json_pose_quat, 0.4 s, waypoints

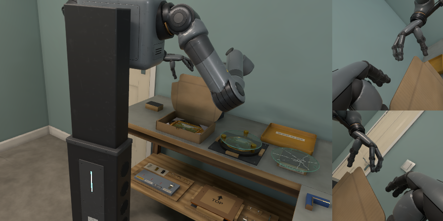R 509 -289 296, 42 32 -85, 62 58 53, 88, tips 17 -5 123, 28 99 125, 6 99 125, -17 99 121. L 547 -102 295, 26 -46 -85, -34 77 -53, 86, tips 17 5 124, 28 -95 127, 6 -99 124, -17 -99 121. Base. Camera -837 -493 622, 88 30 -36, 35 -93 7
{"right": {"position": [0.509, -0.289, 0.296], "rotation": [0.133, 0.387, 0.880, 0.243], "gripper": 0.088, "thumb": [0.017, -0.005, 0.123], "index": [0.028, 0.099, 0.125], "middle": [0.006, 0.099, 0.125], "ring": [-0.017, 0.099, 0.121]}, "left": {"position": [0.547, -0.102, 0.295], "rotation": [0.082, -0.207, 0.938, -0.264], "gripper": 0.086, "thumb": [0.017, 0.005, 0.124], "index": [0.028, -0.095, 0.127], "middle": [0.006, -0.099, 0.124], "ring": [-0.017, -0.099, 0.121]}, "base": [0.000, 0.000, 0.000]}

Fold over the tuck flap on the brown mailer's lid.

{"right": {"position": [0.511, -0.286, 0.263], "rotation": [0.103, 0.303, 0.917, 0.238], "gripper": 0.087}, "left": {"position": [0.545, -0.107, 0.265], "rotation": [0.056, -0.117, 0.957, -0.261], "index": [0.029, -0.100, 0.125], "ring": [-0.018, -0.099, 0.121]}}
